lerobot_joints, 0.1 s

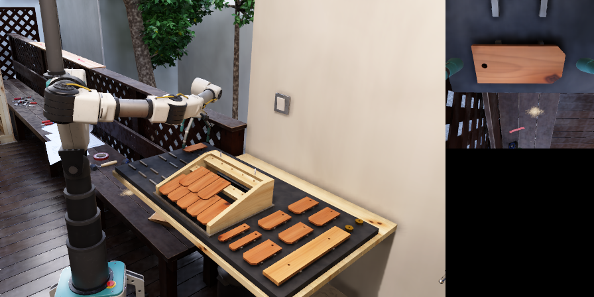R joints 79 -15 -82 45 -93 82 59, 505 316 78, -12 23 -97, -99 0 13, 160, tips 0 -86 199, 75 43 199, -75 43 199. Torso joints 409. Base. Camera 294 -1410 764, 20 90 -39, 98 -20 3
{"j1.pos": 79.4, "j2.pos": -14.8, "j3.pos": -81.9, "j4.pos": 44.7, "j5.pos": -92.7, "j6.pos": 82.2, "j7.pos": 58.9, "grip.pos": 91, "thumb_x.pos": 0.0, "thumb_y.pos": -86.2, "thumb_z.pos": 199.3, "index_x.pos": 74.6, "index_y.pos": 43.4, "index_z.pos": 199.2, "middle_x.pos": -74.9, "middle_y.pos": 43.4, "middle_z.pos": 199.4, "t1.pos": 409.2, "forward.pos": 0.0, "left.pos": 0.0, "turn_left.pos": 0.0}

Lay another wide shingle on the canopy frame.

{"j1.pos": 79.3, "j2.pos": -14.8, "j3.pos": -82.0, "j4.pos": 45.0, "j5.pos": -92.9, "j6.pos": 81.9, "j7.pos": 59.1, "grip.pos": 91, "thumb_x.pos": 0.0, "thumb_y.pos": -85.6, "thumb_z.pos": 199.1, "index_x.pos": 74.4, "index_y.pos": 42.8, "index_z.pos": 199.1, "middle_x.pos": -75.0, "middle_y.pos": 43.6, "middle_z.pos": 199.6, "t1.pos": 409.2, "forward.pos": 0.0, "left.pos": -0.1, "turn_left.pos": 0.0}
